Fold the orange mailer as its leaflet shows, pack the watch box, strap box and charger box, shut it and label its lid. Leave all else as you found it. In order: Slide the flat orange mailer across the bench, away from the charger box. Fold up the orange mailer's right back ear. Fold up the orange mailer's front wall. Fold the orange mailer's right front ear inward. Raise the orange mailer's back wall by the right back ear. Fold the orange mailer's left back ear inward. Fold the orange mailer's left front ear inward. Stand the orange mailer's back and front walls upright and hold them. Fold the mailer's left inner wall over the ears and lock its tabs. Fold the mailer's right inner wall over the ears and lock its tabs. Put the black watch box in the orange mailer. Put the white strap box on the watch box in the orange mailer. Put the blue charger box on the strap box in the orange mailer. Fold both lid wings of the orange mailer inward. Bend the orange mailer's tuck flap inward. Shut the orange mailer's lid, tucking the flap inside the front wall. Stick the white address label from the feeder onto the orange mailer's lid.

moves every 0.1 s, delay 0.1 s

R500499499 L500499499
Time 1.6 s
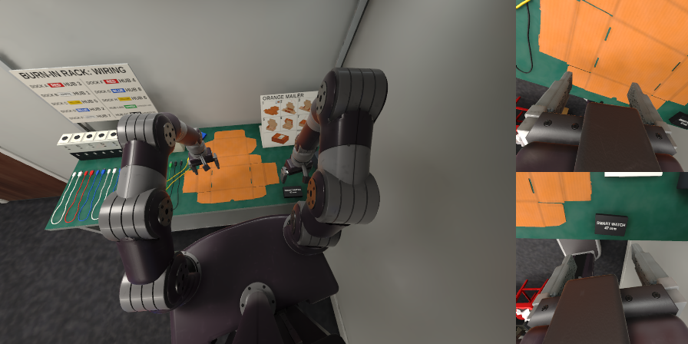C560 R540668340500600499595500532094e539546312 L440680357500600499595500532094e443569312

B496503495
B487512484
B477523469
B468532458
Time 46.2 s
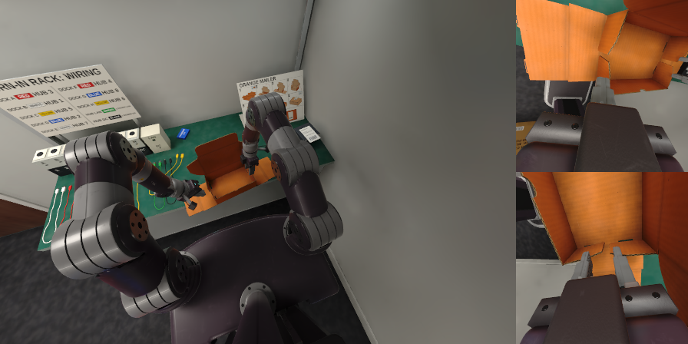C560 R489698366494599486454510588037e507580344 L432692326535589530579455541000e419572296

L457523460506499492500
L457525460505499493500
L460528462504499494500
L469538470503499495500
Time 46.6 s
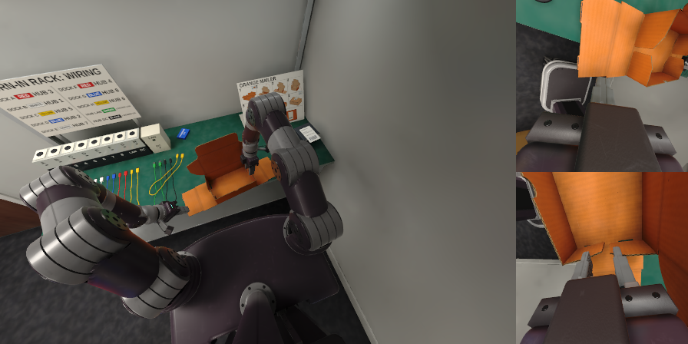C560 R490698366494599486454510588037e507580344 L414702310544581539572442538000e395586282

L481547480502500497500
L496550492
L509544502e456543533
L522525510e466526544
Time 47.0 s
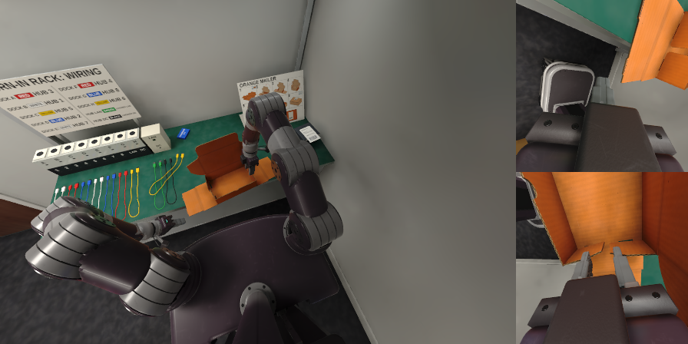C560 R490698366494599486454509588037e507580344 L409719306547577542570438536000e385605280

Re500504501 L535512511e486513544
L537495507499500501500
L521474503
L508459503
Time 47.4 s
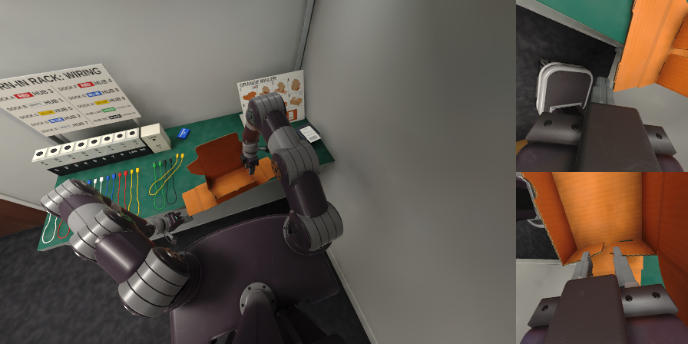C560 R490698366494599486454510588037e508580343 L418716309546578541570439537000e382602291

L509455506
L513455511
L516458517
L521461525499500500500
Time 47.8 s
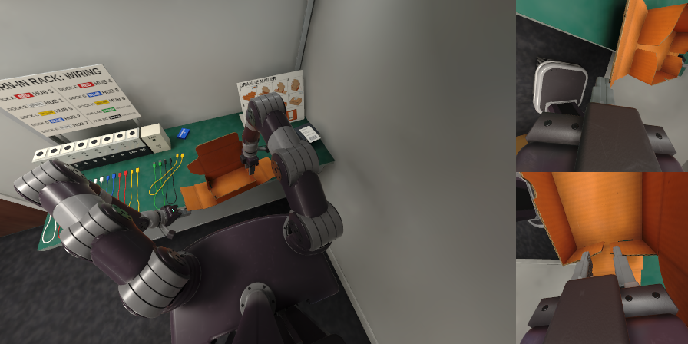C560 R490698366494599486454510588037e507580344 L421698314546579541570440537000e389583294

L526464531498500502500
L529470533497501505500
L530476534496501507500
L531482532493502507500
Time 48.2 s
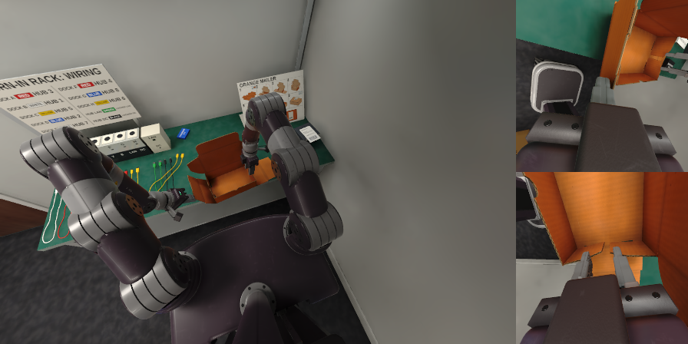C560 R490698366494599486454510588037e507580344 L432685327540584537575447540000e410567304

L530488529491503508512
L527496522492502510500
L524502515493501512525
L517509510491501513500
